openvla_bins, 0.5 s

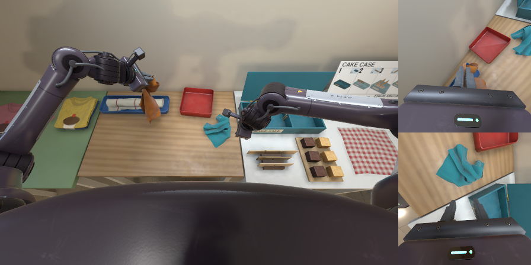R 179 -20 682, 0 13 99, 27 -96 13, 42. L -204 -222 626, 27 -22 94, 52 85 5, 4. Base. Head 0 62. Camera 755, 0 -47 -88

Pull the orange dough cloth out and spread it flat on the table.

127 128 128 128 128 128 97 79 152 112 145 131 217 1 128 128 128 128 128
